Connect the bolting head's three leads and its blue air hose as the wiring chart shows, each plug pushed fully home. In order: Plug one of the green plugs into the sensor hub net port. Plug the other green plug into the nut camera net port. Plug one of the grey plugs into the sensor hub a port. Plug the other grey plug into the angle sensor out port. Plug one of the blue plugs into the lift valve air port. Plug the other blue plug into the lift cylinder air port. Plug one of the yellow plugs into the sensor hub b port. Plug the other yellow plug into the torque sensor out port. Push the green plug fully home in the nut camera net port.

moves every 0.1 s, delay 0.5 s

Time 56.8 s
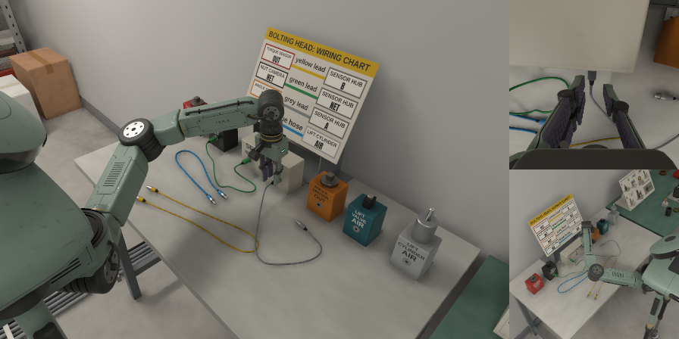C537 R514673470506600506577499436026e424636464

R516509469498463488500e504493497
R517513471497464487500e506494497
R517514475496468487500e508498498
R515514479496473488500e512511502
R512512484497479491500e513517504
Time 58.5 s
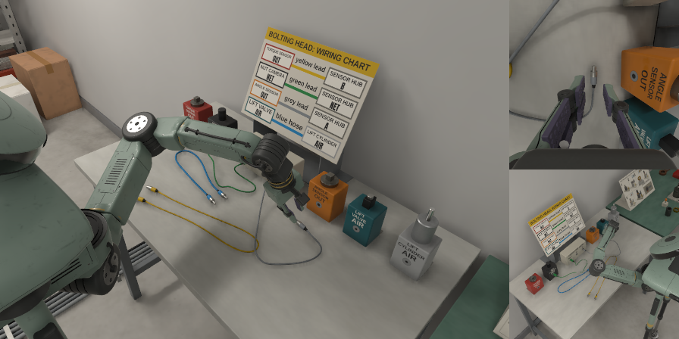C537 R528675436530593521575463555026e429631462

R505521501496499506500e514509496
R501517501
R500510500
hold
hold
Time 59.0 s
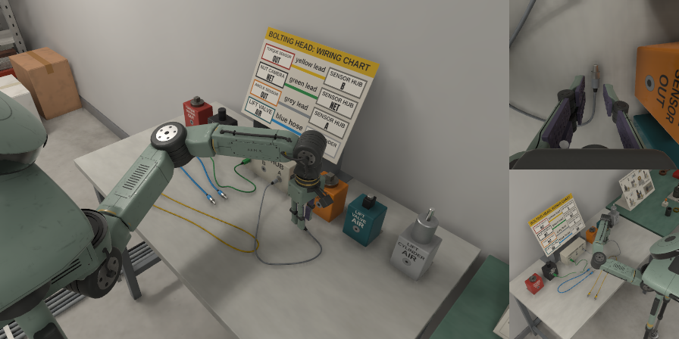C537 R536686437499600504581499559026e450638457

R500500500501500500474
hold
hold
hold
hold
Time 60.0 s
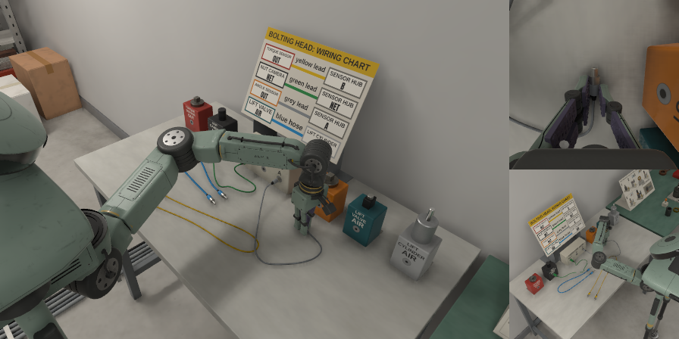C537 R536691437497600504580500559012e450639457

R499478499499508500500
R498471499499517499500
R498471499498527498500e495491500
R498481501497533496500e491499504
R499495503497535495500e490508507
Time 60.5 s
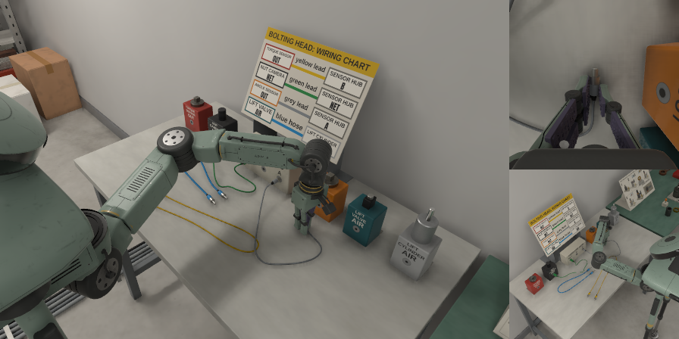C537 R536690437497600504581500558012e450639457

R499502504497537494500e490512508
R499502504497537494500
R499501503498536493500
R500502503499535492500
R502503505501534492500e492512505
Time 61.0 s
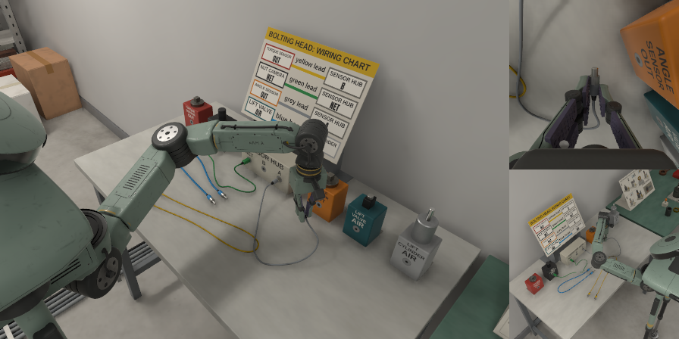C537 R535678437504600499599496511012e447637458

R505504508501530493500e496509503
R509506510501522495500
R511507512501513497500
R508505508501506499500
R503502503501502500500
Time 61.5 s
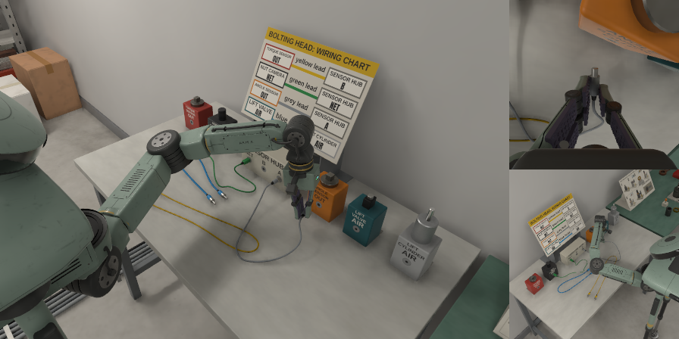C537 R535679439513599491586484451012e443645461

R500500500
hold
hold
hold
R502500502500499500500
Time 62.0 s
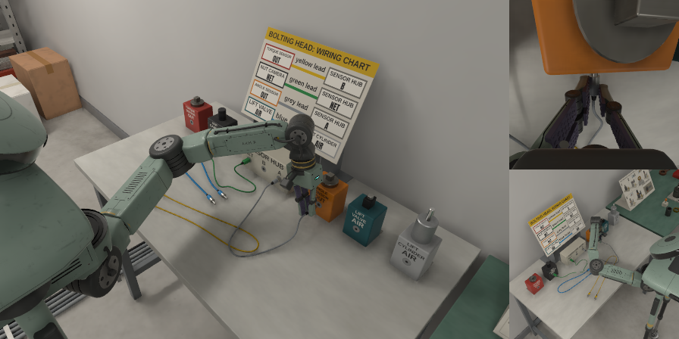C537 R539682444516598488567480428012e443649462

R504500503
R504500503500499500500
R504500503
R504500503
R504500503
R504500504
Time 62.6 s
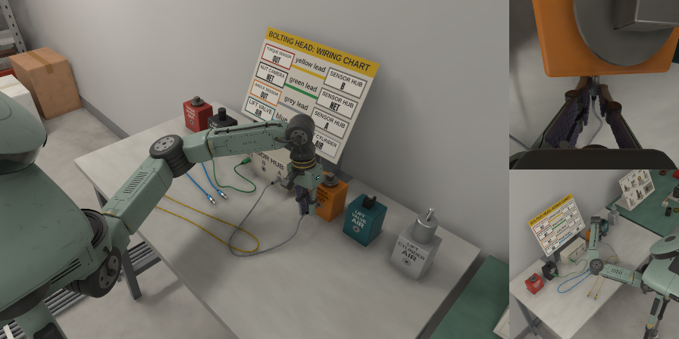C537 R540682444516598488567480429012e444648461

R504500504
R505500505
R506500506
R507500507
R507500507
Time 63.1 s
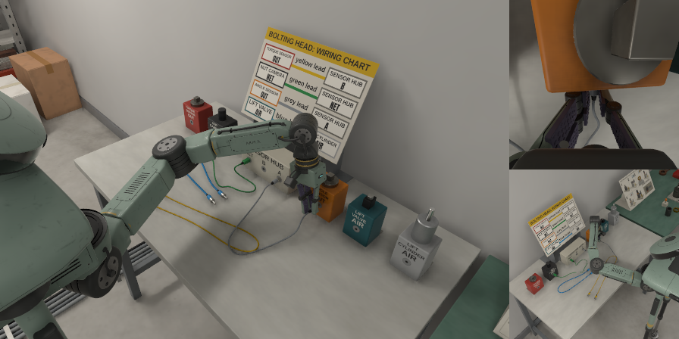C537 R542682446516598488568481429012e446648460

R505500505
hold
R504500504
R503500503
R501500501
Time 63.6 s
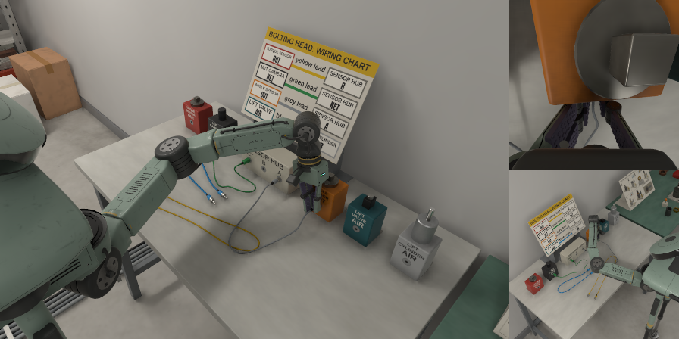C537 R543682447515598487567481429012e448648460

R500500501
hold
hold
hold
hold
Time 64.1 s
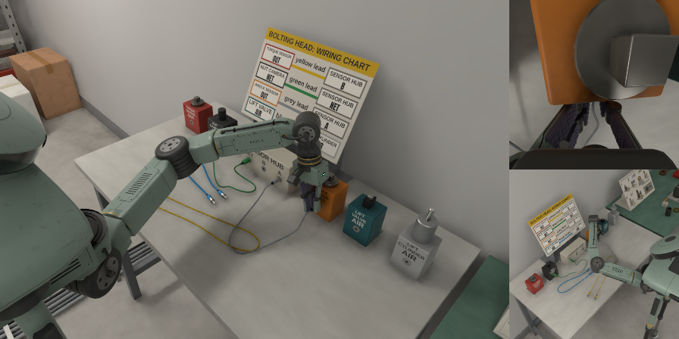C537 R543682447515598488568481429012e447648460

hold
R500500500500500499514
hold
hold
hold
hold
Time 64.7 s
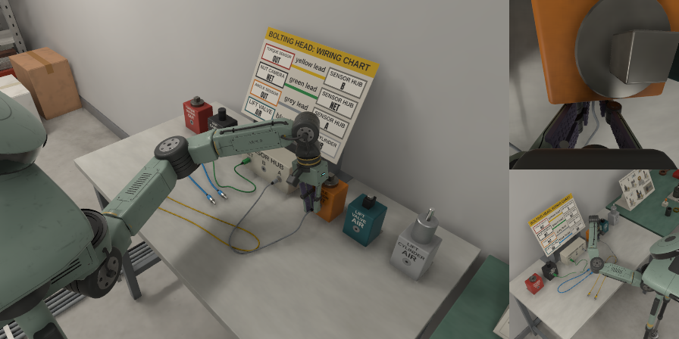C537 R543682447516598488568480429012e447649460

hold
R498494500
R493484498501501500500e496488500
R482477499504507499500e487484503
R470475504509515497500e473487508
R462479509514523496500e464489510
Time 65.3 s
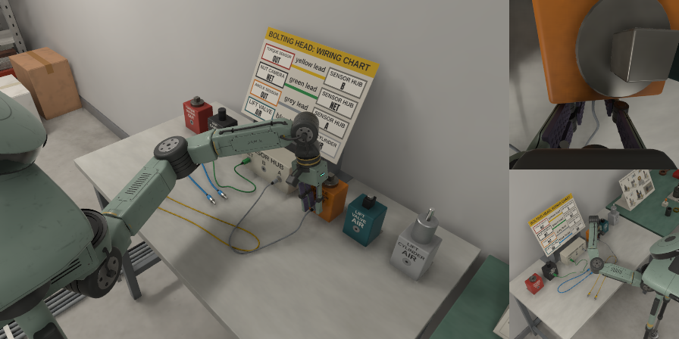C537 R543682447517598488567480429026e447649460

R457483513517528496500e457491510
R453487514519531498500e452495509
R451490515519532500500e450499507
R448495516518534502500e444499504
R446500517516535504500e438495499
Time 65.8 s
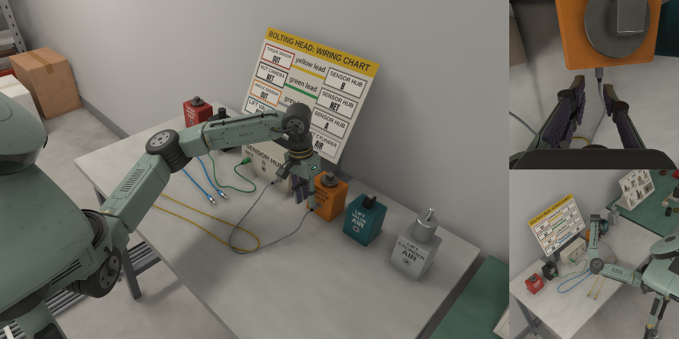C537 R535673448518598493558484420026e440644462

R445505516515535506500e438502496
R442510517514536507500e439513493
R444514517511535507500e444524491
R447515516509533508500e448525488
R457514512507527507500
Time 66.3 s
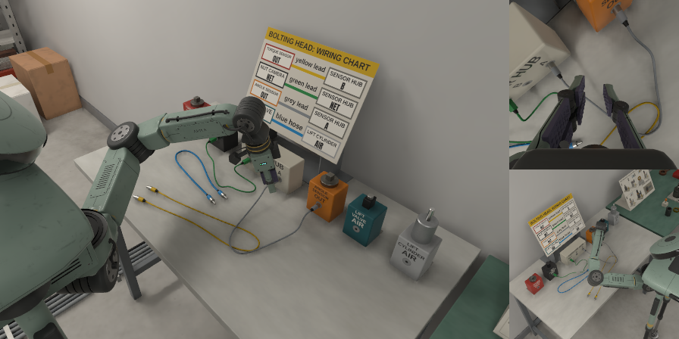C537 R506667456525595516497518402026e405640466

R470511508505519505500
R481507506503512503500
hold
hold
R500500500
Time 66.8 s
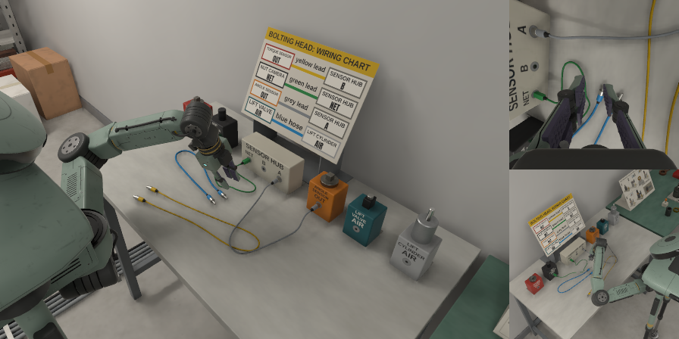C537 R479672465527594521441534427026e380649462

hold
R501503502498500503500e501490500
R503507506495500506500e506480501
R505512511490500509500e515482505
R506516515486501513500e525484509
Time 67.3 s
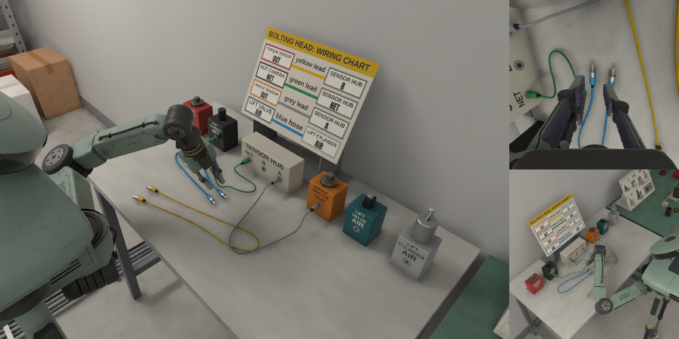C537 R470675467527594521426534442026e371655459

R506521515487501513500e528485509
R505523512490500510500e521489506
R503521507494500506500e513498504
R501518503
R500514500
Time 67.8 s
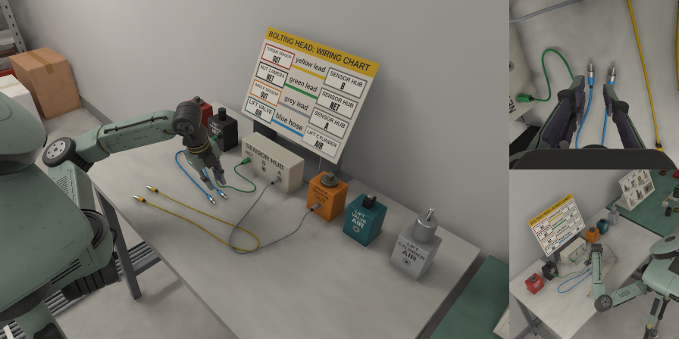C537 R471679471516598510423519439026e378647461

R500507499500500500500
hold
R500503500
hold
R500503500499500500474
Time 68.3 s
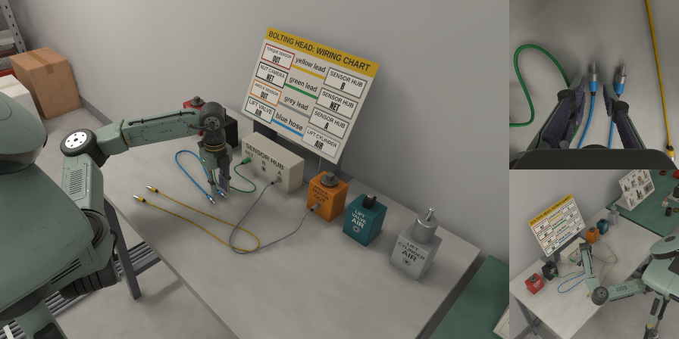C537 R473689475502600496421500438026e384646463

hold
hold
hold
hold
hold
hold
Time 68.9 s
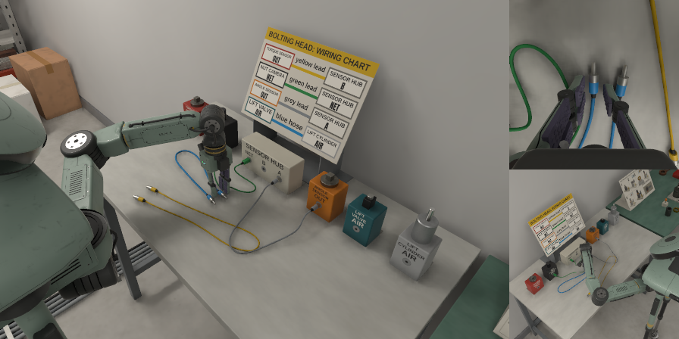C537 R473690475503600497421500438025e384646463

hold
R499495499500499501500
R499484499500496501500
R502470498500492500500e503482498
R506458494501488499500e505473496
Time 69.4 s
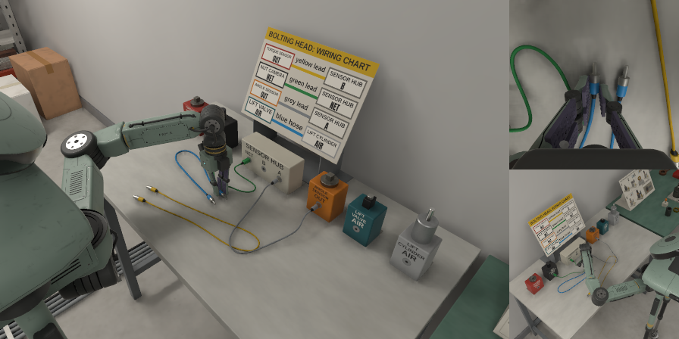C537 R474691475503600497421500438013e384647464

R516459485502484496500e509473496
R530470473504480493500e513479498
R540481464505478491500e517481499
R543487460504478489500e519480498
R543490460503479488500
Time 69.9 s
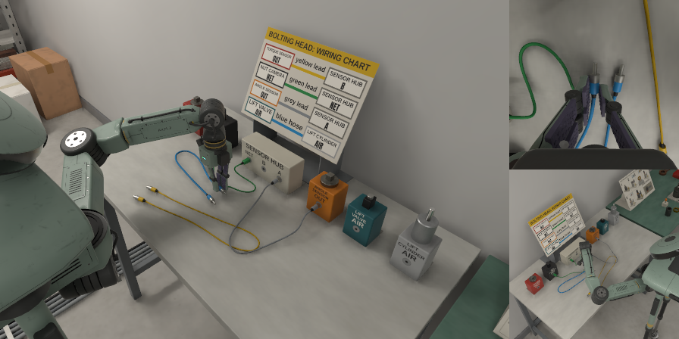C537 R474681475503600497427500431012e386639463

R544491461501479488500e530496504
R545494461498478488500e537501505
R547497462494477489500e541498502
R547500465491478492500e548507503
R548504467487478494500e550511502
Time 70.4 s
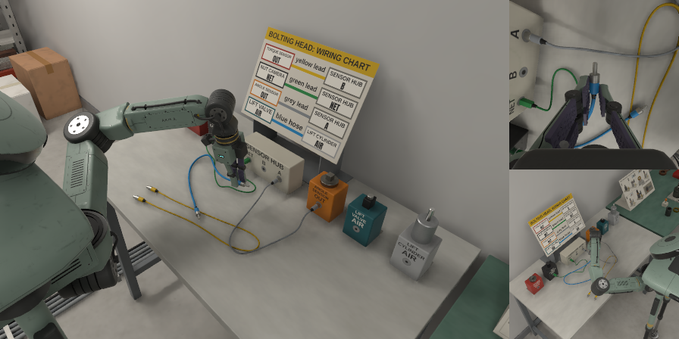C537 R492668457517598508460515410012e396628461

R551509468483477496500
R550510470480478498500
R550512471478478500500e547513493
R551514472477478503500e546514490
R548516477479479504500e544517488
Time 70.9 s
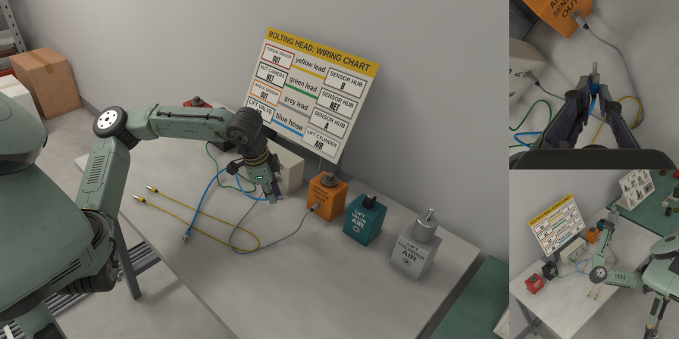C537 R518666436530595509503509400012e421630463

R544519485482480504500e536520489
R534520496487484503500e524516492
R522519505492489502500
R512513508497494501500
hold
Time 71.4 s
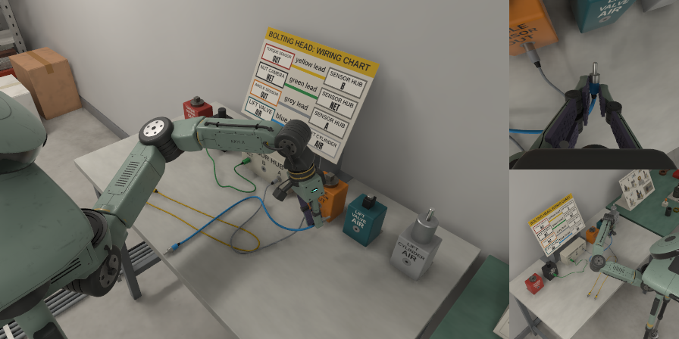C537 R546672420529595485544473415012e448637457

R501501502
hold
R500500501500499500500
hold
hold
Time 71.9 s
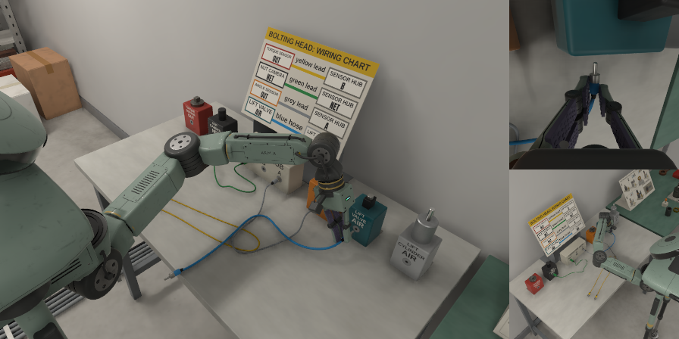C537 R559681419528593475563463432012e456642455

R500499501
R502499502499498501500
R504499503
R504500504499499501500
R504500503
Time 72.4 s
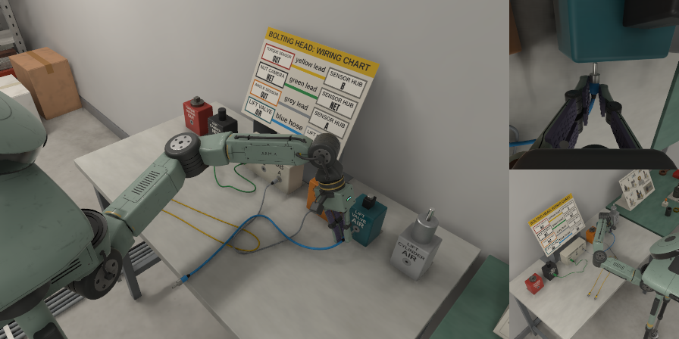C537 R559681419528593475563463432012e456642455

R504500503
R504500503
R504500504
R505500505
R505499505
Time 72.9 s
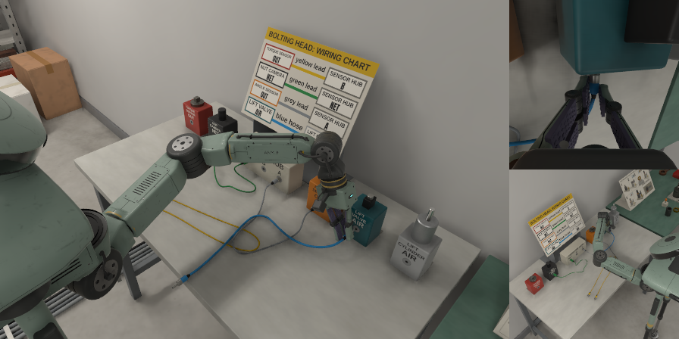C537 R561681421527593474565463434012e457643454

R505499505501499499500
R505499505
R506499506
R507499507
R507500507
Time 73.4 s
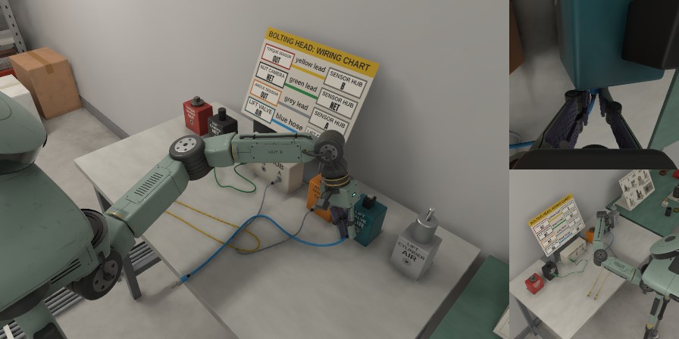C537 R563681422527593474565463434012e459643453

hold
hold
R502500503
R501500502
R500499501
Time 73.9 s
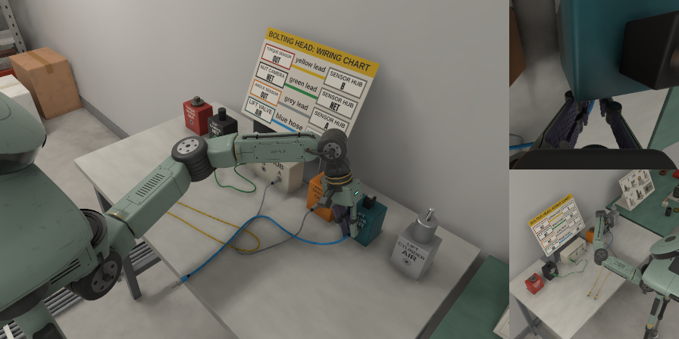C537 R564681423526593474565463434012e461643452

R499499500
hold
hold
hold
hold
